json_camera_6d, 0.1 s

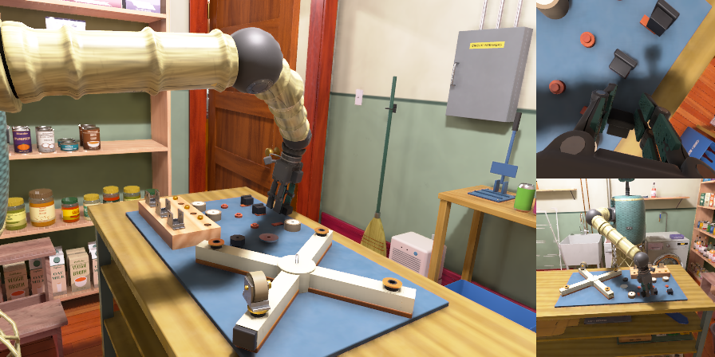R 35 79 1267, -22 90 37, 64 -16 76, 39. Base. Camera 449, 5 -97 -25
{"arm": {"position": [0.035, 0.079, 1.267], "rotation": [-0.739, -0.406, 0.537, 0.636, -0.157, 0.756], "gripper": 0.039}, "base": [0.000, 0.000, 0.000]}

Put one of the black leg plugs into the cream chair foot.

{"arm": {"position": [0.047, 0.068, 1.253], "rotation": [-0.674, -0.409, 0.615, 0.711, -0.135, 0.690], "gripper": 0.000}, "base": [0.000, 0.000, 0.000]}
